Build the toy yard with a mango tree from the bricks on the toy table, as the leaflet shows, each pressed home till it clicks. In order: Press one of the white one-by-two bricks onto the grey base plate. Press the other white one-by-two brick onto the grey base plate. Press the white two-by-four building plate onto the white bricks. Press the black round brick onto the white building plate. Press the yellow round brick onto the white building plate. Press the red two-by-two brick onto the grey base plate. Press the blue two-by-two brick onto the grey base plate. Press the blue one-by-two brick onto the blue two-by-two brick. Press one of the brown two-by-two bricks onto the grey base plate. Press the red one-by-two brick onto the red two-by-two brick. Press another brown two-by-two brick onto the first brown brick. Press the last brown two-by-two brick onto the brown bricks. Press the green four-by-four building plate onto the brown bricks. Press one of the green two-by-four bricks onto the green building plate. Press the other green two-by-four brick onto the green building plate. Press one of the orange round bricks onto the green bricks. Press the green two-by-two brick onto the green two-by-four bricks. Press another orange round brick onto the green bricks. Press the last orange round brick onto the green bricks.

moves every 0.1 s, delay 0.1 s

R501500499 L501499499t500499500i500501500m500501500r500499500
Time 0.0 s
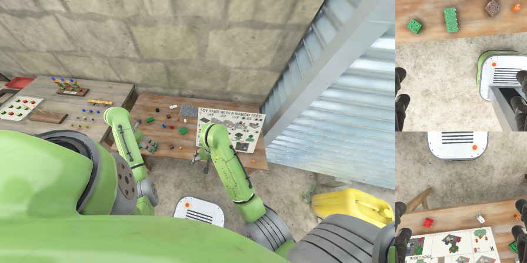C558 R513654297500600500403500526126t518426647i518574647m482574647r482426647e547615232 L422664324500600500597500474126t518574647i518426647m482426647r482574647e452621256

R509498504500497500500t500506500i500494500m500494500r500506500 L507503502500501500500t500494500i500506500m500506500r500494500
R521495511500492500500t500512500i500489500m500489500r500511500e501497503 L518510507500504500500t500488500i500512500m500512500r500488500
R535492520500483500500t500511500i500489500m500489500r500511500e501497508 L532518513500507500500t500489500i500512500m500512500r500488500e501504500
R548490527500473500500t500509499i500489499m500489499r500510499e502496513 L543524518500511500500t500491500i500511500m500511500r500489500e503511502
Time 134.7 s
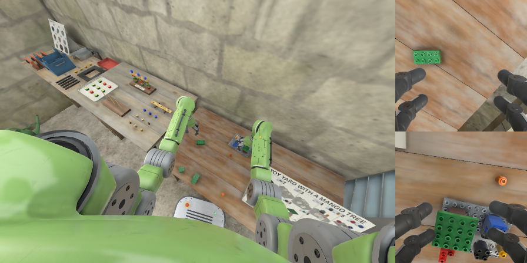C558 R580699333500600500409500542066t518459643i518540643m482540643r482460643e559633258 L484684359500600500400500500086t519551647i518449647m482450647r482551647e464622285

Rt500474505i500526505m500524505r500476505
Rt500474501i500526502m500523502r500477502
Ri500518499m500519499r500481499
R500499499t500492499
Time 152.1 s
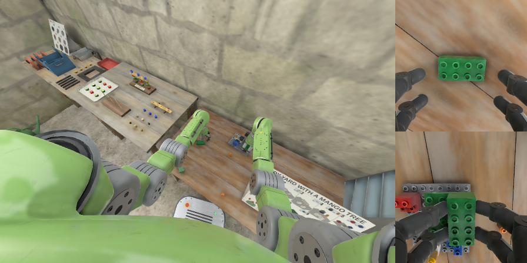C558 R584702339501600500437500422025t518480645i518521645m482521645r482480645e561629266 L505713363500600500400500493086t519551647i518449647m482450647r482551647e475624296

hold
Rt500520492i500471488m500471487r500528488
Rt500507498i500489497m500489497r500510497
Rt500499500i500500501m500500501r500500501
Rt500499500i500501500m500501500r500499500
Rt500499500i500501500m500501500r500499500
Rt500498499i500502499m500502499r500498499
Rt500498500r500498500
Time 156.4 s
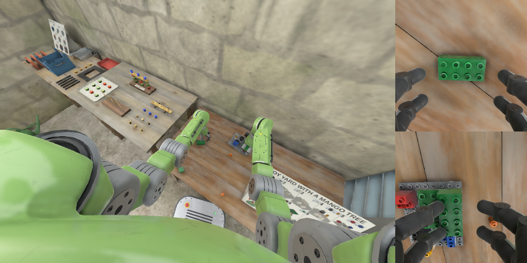C558 R581698336500600500436500424039t518473646i518527646m482527647r482473646e560630261 L505713363500600500400500493086t519551647i518449647m482450647r482551647e475624296

R499510496t500499501r500499501
hold
Rr500498502
hold
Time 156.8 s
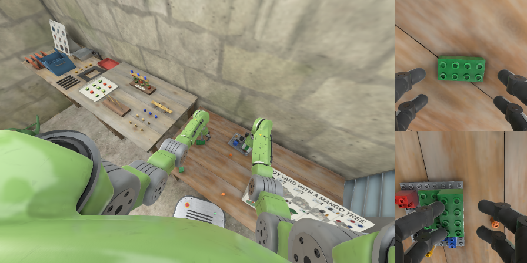C558 R581698337501600502436502424039t518473646i518528647m482527647r482474645e560630262 L505713363500600500400500493086t519551647i518449647m482450647r482551647e475624297

L500501500t500499500i500502500m500503500r500498500
Rt501498501r500497503 L500509499500501500500t500493500i500508500m500508500r500492500
Rr500496503 L500516499t500489500i500512500m500512500r500488500
L501514500500501500500t500490500i500512500m500512500r500488500
L501508500t500493500i500512500m500512500r500488500
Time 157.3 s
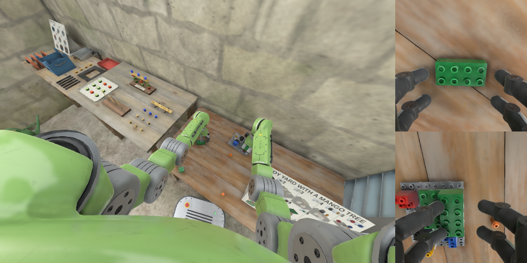C558 R581698337501600503436503424040t519473646i518528647m482527647r482474646e560630262 L505717363500600500400500494074t519545647i518456647m482456647r482545647e476624299

Rr500496503 L500503500t500495500i500505500m500505500r500495500
Rr500495503 Lt500501500i500500499m500505500r500495500
Lt500495499i500509499m500507499r500493499
Lt500483497i500526494m500523494r500476494
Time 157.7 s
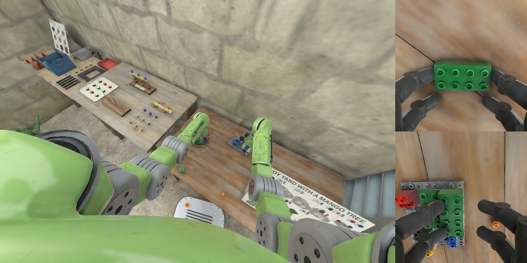C558 R581698337501600503436503424040t519472647i518528647m482527647r482474646e560630262 L505719363500600500400500495061t519540647i518462647m482465647r482535647e476624300

Rr500495503 Lt500472493i500540487m500536487r500464487
Rr500494503 Lt500470492i500542485m500533486r500467486
Lt500469491m500519492r500481492
Lt500475495i500533491m500501502r500499502
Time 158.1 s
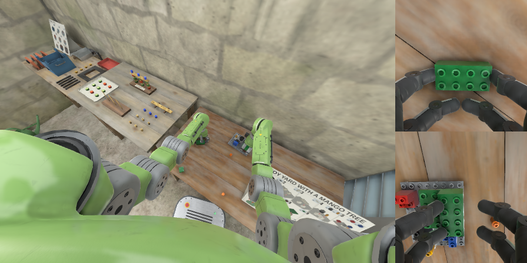C558 R581698337501600503436503424040t519472647i518528647m482527647r482474646e560630262 L505719363500600500400500495057t519538646i518465646m482492639r482509639e477624300

Rt500499501r500493503 Lt500481497i500525495m500494505r500506505
L501500501t500486498i500520496m500489505r500511505
Lt500489499i500516497m500487504r500513504
Rr500493503 L500500500t500491499i500513498m500488503r500512503
Lt500492499i500511498m500490502r500510502
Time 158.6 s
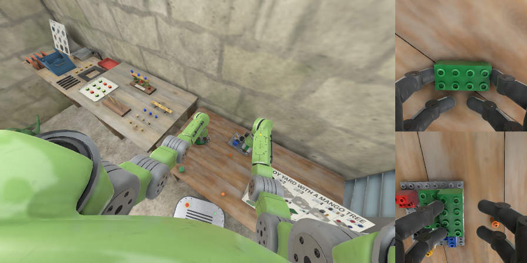C558 R581698337501600503436503424040t518472647i518528647m482527647r482473646e560631262 L506719363500600500400500495058t519538647i518464647m482484644r482517644e477624300

Rr500492503
R499507496 L500493500t500484498i500522496m500507498r500493498
R499501498 L500480500500501500500t500474494i500536489m500522491r500478491
R500496499t500499500r500492503 L500465500500505500500t500466489i500547481m500532484r500468484
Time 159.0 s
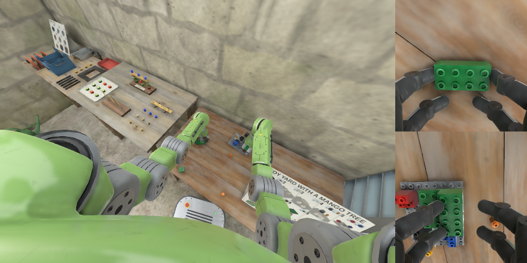C558 R581698337501600502436502424041t518472647i518528647m482527647r482472647e560630262 L505717363500600500400500495058t519538647i518464647m482481644r482520644e476624299

R500491499 L500452499500511500500m500524488r500476488
R498481499499499500500r500501500 L500443499500516500500t499466489i500548480m500514494r500486494
R495471498499497500500t500501500r500505498 L500441498500519500500i500548481
R489457497500492500500r500506498 L499448498500517500500
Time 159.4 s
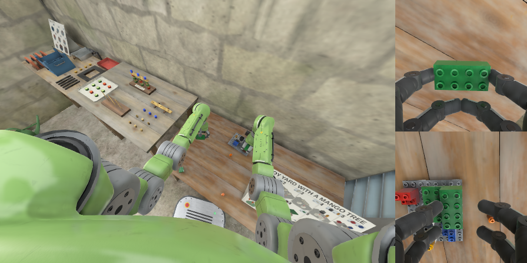C558 R580692336500600500436500423041t518471647i518528647m482527647r482466649e559629261 L505696363500600500401500513056t518537646i518464647m482495639r482506639e473623293

R482443497500483500500r500505498 L499462499499511501500
R477434497499476500500 L500477500499506501500
R474432497499473500500t500500499 L500490500
R474432497499472500500
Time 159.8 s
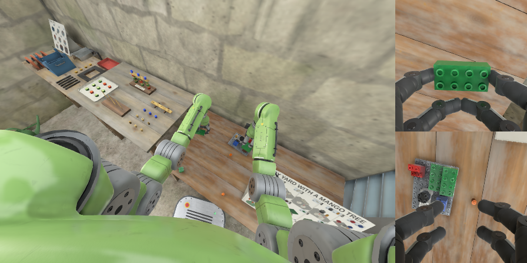C558 R573667336501600501460501408040t518472647i518528647m482528647r482472647e557623261 L505682363500600500404500527056t518537646i518464647m482495639r482506640e473619292

R474432496499472501500
R477439496499477501500
R483455497499486500500
R490472497499493500500
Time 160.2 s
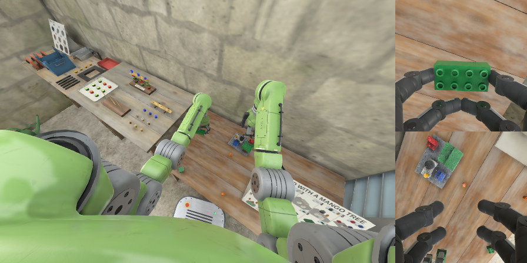C558 R563640335500600501495501400040t518472646i518528647m482528647r482472647e554606262 L505682363500600500404500527056t518537646i518464647m482495639r482506640e473619292

R496488498
R499498499
hold
hold
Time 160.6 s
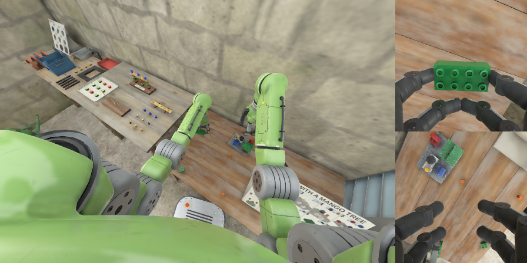C558 R561636334500600500499500400040t518472646i518528647m482528647r482472647e553600262 L505682363500600500404500527056t518537646i518464647m482495639r482506640e473619292

hold
hold
L499499498
hold
Li499548480m500514492
